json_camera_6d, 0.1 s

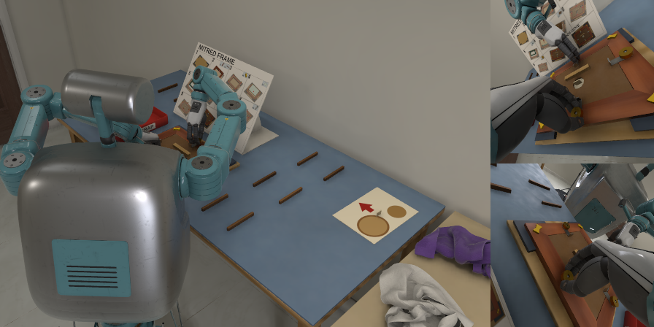R -170 -89 1710, -1 81 58, -39 54 -75, 19, tips 15 29 124, 23 63 125, 7 63 124. L -315 -10 1599, 0 81 58, -38 54 -75, 19, tips 15 -29 124, 23 -63 125, 7 -63 125. Base. Camera 973, 0 -81 -58
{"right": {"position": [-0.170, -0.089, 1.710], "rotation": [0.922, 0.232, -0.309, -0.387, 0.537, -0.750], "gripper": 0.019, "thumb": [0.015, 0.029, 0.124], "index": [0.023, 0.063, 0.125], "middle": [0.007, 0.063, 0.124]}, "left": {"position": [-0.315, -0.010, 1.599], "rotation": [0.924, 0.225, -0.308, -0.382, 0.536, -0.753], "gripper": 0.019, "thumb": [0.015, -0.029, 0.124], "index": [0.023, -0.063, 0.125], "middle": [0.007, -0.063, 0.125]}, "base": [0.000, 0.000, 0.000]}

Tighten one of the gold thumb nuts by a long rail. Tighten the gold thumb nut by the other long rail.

{"right": {"position": [-0.169, -0.089, 1.709], "rotation": [0.728, 0.405, -0.553, -0.685, 0.423, -0.593], "gripper": 0.004, "thumb": [0.016, 0.038, 0.121], "index": [0.023, 0.059, 0.124], "middle": [0.007, 0.060, 0.123]}, "left": {"position": [-0.315, -0.010, 1.600], "rotation": [0.732, 0.395, -0.555, -0.681, 0.417, -0.602], "gripper": 0.004, "thumb": [0.016, -0.040, 0.121], "index": [0.023, -0.060, 0.124], "middle": [0.006, -0.058, 0.123]}, "base": [0.000, 0.000, 0.000]}
